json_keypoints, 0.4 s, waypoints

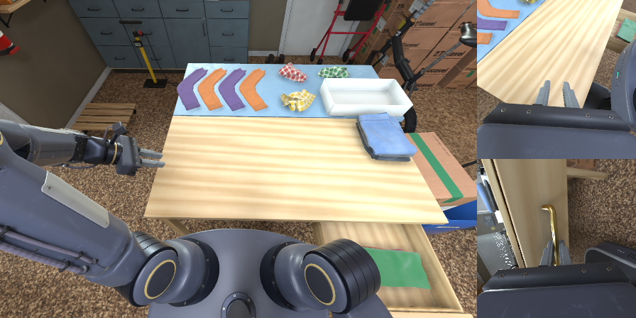R -74 -508 708, 86 0 -51, -51 -1 -86, 10. L 361 271 1010, 30 -64 -71, -91 -42 0, 25. Base. Camera 39 2 1529, 54 2 -84, 3 -100 0
{"right": {"points": [-177.3, -508.2, 769.2, -66.4, -508.3, 721.0, -81.5, -508.5, 695.3]}, "left": {"points": [324.6, 347.3, 1094.6, 340.1, 260.9, 1009.7, 381.2, 280.2, 1009.8]}, "base": [0.0, 0.0, 0.000]}

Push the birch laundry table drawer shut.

{"right": {"points": [-149.4, -508.1, 768.0, -40.6, -507.8, 716.5, -50.7, -507.8, 699.2]}, "left": {"points": [324.8, 347.3, 1094.6, 340.2, 260.8, 1009.8, 381.3, 280.1, 1009.8]}, "base": [0.1, 0.0, 0.000]}
